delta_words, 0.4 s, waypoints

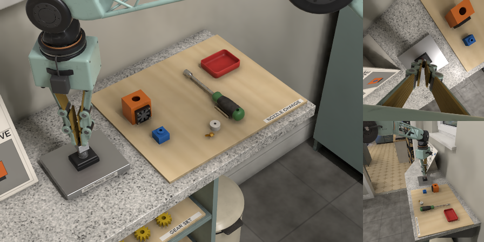R -230 947 930, 1 100 0, 99 -1 -13, 8. Base. Camera 1053, 0 70 72, 100 1 0

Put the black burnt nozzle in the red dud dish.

R left 1 up 3 near 1 ccw 31 close 8 B500500500
